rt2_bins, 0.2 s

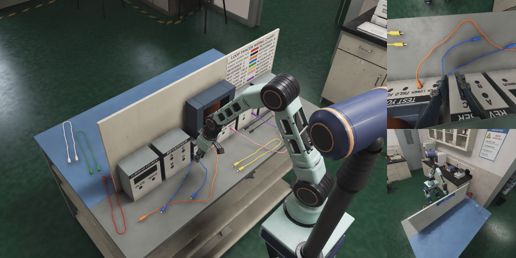R 529 53 947, 27 4 -96, -16 99 0, 24. Base. Camera -171 751 2096, 52 -49 -70, -68 -73 0

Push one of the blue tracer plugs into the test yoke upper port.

0 122 137 125 128 129 169 211 128 128 128
